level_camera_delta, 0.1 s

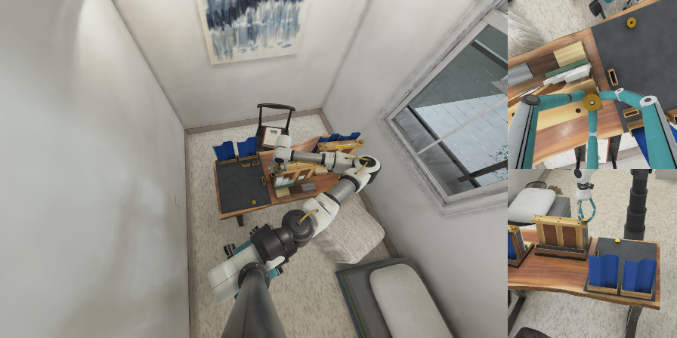R 147 1005 503, 0 100 1, -79 0 61, 23, tips 0 -19 199, 16 9 199, -14 9 198. Base. Camera 2014, 0 89 45, 100 0 0

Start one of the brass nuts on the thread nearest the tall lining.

R501501499500578500485t499513496i484490494m513489494 B500500500
